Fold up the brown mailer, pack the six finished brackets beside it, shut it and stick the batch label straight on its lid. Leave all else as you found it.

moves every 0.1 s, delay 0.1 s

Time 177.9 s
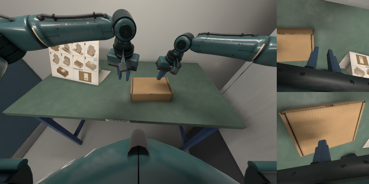C546 R532584354471593522405475479000e604527291 L481572337485596522404481518024e418519302 E500546

R532486512513490501500 L496507524511511509500
R529487511512491501500 L495508524511511509500
R524490509510493500500 L495508524510512509500
R513494505506496500500 L496508524510512509500e503500501
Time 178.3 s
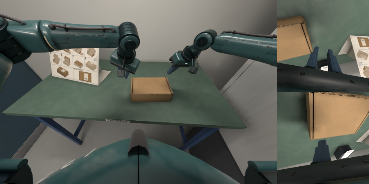C546 R545578359465587535410479461000e613529283 L479576347478589540412464530024e420520303 E500546

R504498502 L496508524511511508500e503500501
L495507524511511508500e501502501
L495507524510511509500e501502501
L496508524510511509500e501503501
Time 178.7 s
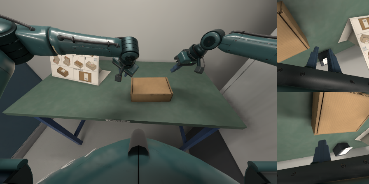C546 R547577360464586537411481458000e614529282 L477580359475576560425446538024e421520303 E500546

L496508524511512509500e500504501
L495508524511512509500e499505501
L495507524511511508500e498506501
L495507525510511508500e498506501
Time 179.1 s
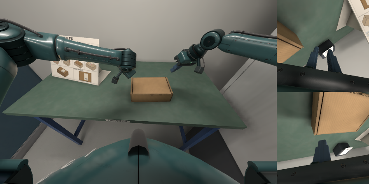C546 R547577360464586537411481459000e614529282 L475583370478562575441430540024e421522304 E500546

L495507525510511509500
L496507524511511509500
L496508524511511508500
L496508524511512508500
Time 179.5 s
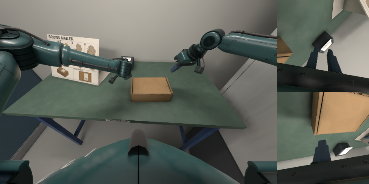C546 R547577360464586537411481459000e614529282 L474586379484548586456419537024e421526305 E500546

L495507524511512509500
L495507524510511509500
L495507525510511509500e494521501
L495507524511511509500e491528500
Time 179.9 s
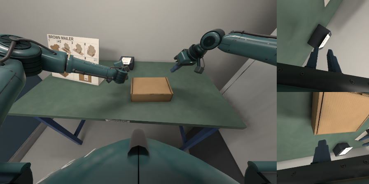C546 R547577360464586537411481459000e614529282 L472590390494532594473408530024e419533305 E500546

L494508524511511509500e492527499
Re500501500 L495507524511512509500e496523499
L496507524511512508500e498525499
L495507524511511508500e499527498
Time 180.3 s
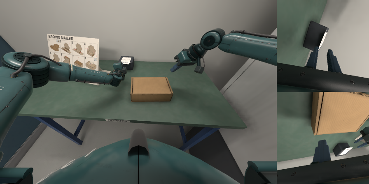C546 R547577360464586537411481459000e614529282 L470593401508517598491402517024e417544305 E500546

L495507523510510508500e502526498
L497504514506507505500e502515499
Le501503500
hold
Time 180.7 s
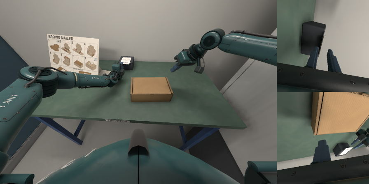C546 R547577360464586537411481459000e614529282 L469596408519507598502400507024e418551304 E500546

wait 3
L500499500
L500499500
hold
hold
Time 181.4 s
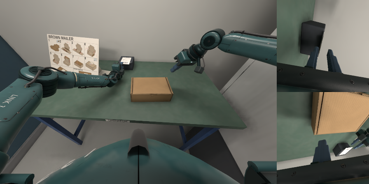C546 R547577360464586537411481459000e614529282 L469595408519507598501400507024e418551305 E500546

L502500510
L503501520
L505502521499501500500
L504502518
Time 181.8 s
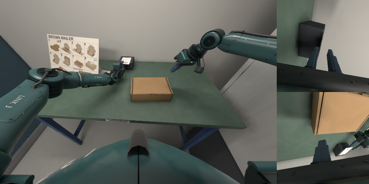C546 R547577360464586537411481459000e614529282 L470596415520507598501400507024e424554306 E500546

L502501510
L501501503
hold
hold
L500500500500500500476
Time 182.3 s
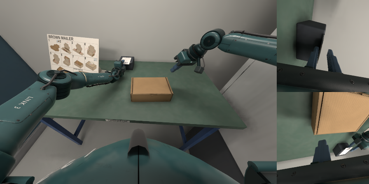C546 R547577360464586537411481459000e614529282 L470596418520507598501400507024e427555306 E500546

hold
hold
hold
hold
